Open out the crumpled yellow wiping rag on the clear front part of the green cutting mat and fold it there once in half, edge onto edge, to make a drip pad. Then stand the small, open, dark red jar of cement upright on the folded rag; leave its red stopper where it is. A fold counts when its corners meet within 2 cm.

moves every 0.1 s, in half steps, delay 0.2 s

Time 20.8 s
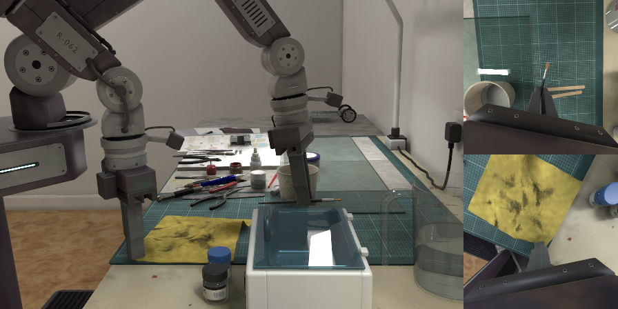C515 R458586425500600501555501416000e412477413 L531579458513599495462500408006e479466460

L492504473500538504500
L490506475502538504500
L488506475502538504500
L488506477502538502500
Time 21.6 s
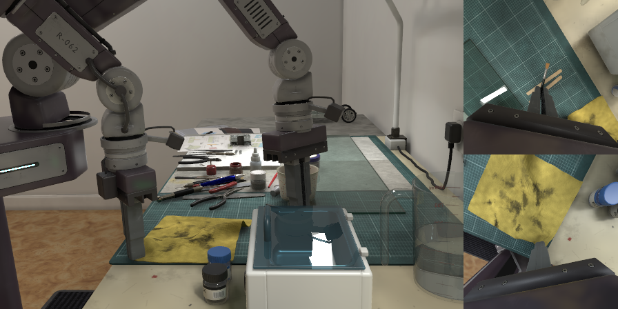C515 R458586425500600501555501416000e412477413 L527580446505600493419500442006e479467454

L483506483504538502500
L481506487504538502500
L479506490502536502500
L479506492502536502500
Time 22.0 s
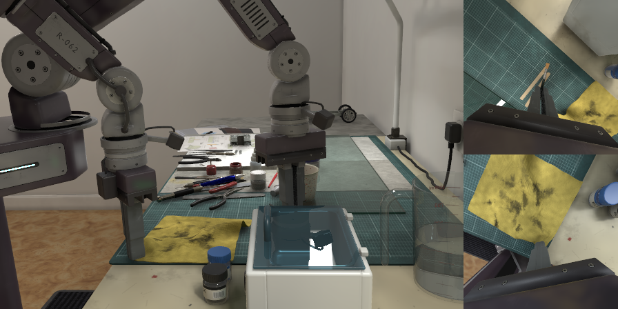C515 R458586425500600501555501416000e412477413 L523581442501600495406500466006e479466451

L477506494504536500500
L480510496504534500500
L484516495502528500500
L490522499502520502500
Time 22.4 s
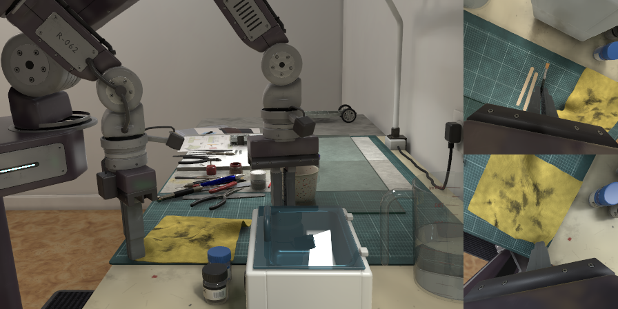C515 R458586425500600501555501416000e412477413 L519581440500600498400500492006e478465449

L494526500
L498520502500504500500
L500514502
hold
